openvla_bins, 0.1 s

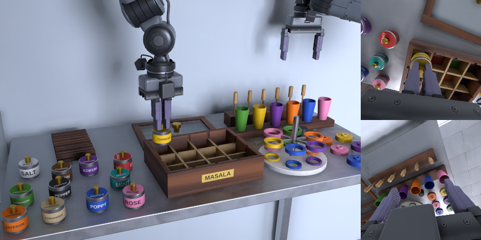R 375 -203 1210, 0 93 37, 100 -3 8, 94. L -46 8 943, 0 93 37, 90 -16 40, 12. Base. Camera 479, 0 -93 -37

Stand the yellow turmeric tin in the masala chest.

128 128 128 128 128 128 255 128 138 132 128 128 128 0 128 128 128
